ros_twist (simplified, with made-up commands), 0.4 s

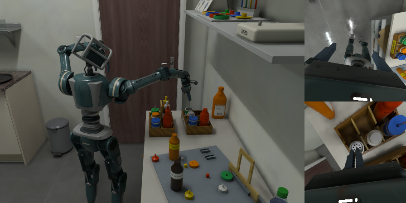R 499 -597 200, 4 -27 -96, -99 -12 0, 6. L 334 114 416, 0 0 -100, 0 -100 0, 110. Base. Camera -1273 -1004 982, 84 35 -41, 38 -92 -1

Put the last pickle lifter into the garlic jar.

right_twist: {linear: {x: 0.001, y: 0.001, z: -0.100}, angular: {x: 0.00, y: 0.00, z: 0.00}}
right_gripper: {position: 0.000}
left_twist: {linear: {x: 0.000, y: 0.000, z: 0.000}, angular: {x: 0.00, y: 0.00, z: 0.00}}
left_gripper: {position: 0.110}
cmd_vel: {linear: {x: 0.000, y: 0.000}, angular: {z: 0.000}}
